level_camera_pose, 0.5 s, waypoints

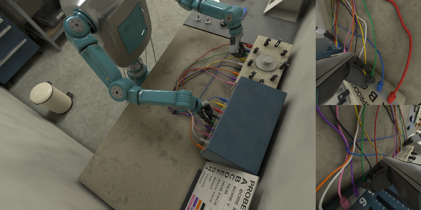R 154 771 226, 46 65 -61, 46 41 79, 1, tips 15 35 124, 16 57 126, 6 45 63. L 380 771 602, 74 66 -10, 47 -41 79, 1, tips 15 -35 124, 16 -57 126, 6 -45 63. Base. Camera 821, -12 92 38, 99 13 0
R539693306546565439546541579001t500500500i500500500m500500500 L595693400574566490547459579001t500500500i500500500m500500500 B500500500

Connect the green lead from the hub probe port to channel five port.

R541692304556569453550517585000t504532485i506469483m500499501 L597692400565572477549483586000t504468485i506532483m500500501
